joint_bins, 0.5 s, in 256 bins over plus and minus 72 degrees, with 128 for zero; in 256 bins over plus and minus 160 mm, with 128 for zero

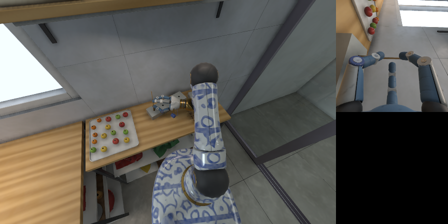R joints 2 53 -11 113 95 98 -136, 506 171 122, 18 98 1, 47 -9 88, 29, tips 0 -28 146, 23 14 147, -11 7 146. Torso joints 484. Base. Camera 13 144 698, 58 -6 -81, -10 -99 0

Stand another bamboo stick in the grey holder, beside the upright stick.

131 112 105 131 103 123 129 53 128 128 128 128 128 128 128 128 128 127 128 128 128
